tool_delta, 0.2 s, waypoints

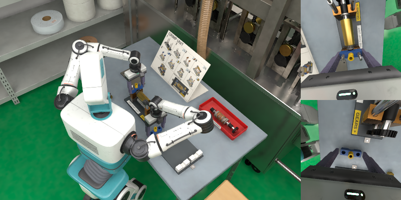R 37 1392 914, 0 100 0, 80 0 60, 100. L -82 1302 1172, 0 100 0, -80 0 -60, 84. Base. Camera 1422, 0 77 64, 100 0 0

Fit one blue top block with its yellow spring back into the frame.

R500500513500500500500 L500500507500500500490 B500500500
